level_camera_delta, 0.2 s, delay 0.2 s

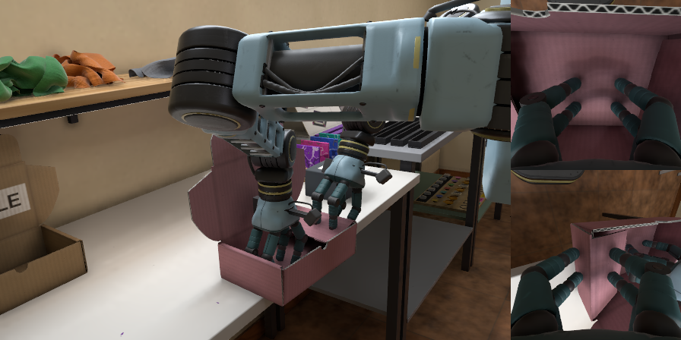R 132 369 816, -34 88 -32, -58 -47 -67, 36, tips 19 -28 131, 19 24 130, -19 24 130, -19 -26 130. L 20 411 736, 0 100 0, -66 -1 -75, 41, tips 18 31 131, 19 -26 130, -19 -28 130, -19 29 131. Base. Camera 428, -2 30 96, 100 5 0

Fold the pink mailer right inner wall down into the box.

R498528499546506490510t500500501i500509503m500505502r500497502 L499508498500500500506t500501500i500494501m500497501r500502501 B500500500
